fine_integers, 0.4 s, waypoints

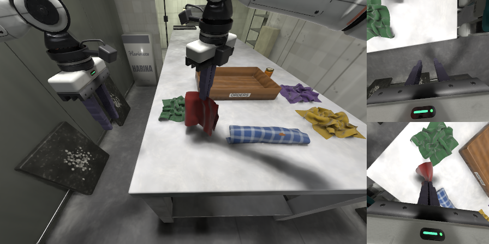R 509 -71 203, 14 -2 -99, 63 -77 10, 3. L 429 230 161, 0 0 -100, -100 -1 0, 40. Base. Head 0 45. Camera 151 0 430, 71 0 -71, 0 -100 0
50909,-7114,20258,28887,10465,1968,262,42882,22959,16104,-22294,22127,-50,4005,0,0,0,-10,7835

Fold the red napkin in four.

50907,-7113,20258,28888,10467,1967,554,42861,22968,16121,-22295,22127,-49,4005,0,2,2,-34,7833
